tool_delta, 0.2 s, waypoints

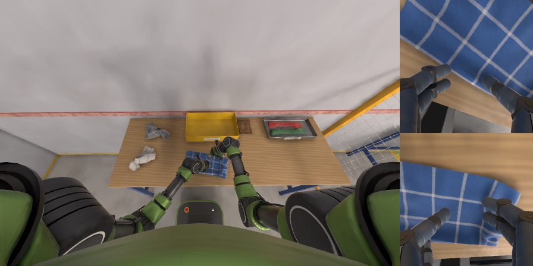R 114 911 353, 2 100 2, 100 -3 6, 43, tips 0 -31 146, 12 30 147, -12 30 147. L 10 922 274, -4 99 10, 95 1 33, 43, tips 0 31 146, 12 -30 147, -12 -29 147. Base. Head 0 58. Camera 978, 0 85 53, 100 0 0

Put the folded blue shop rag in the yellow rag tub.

R530455520501490521498t500500500i500499500 L487528509501499511501t500499500i500500500m500500500 B500500500
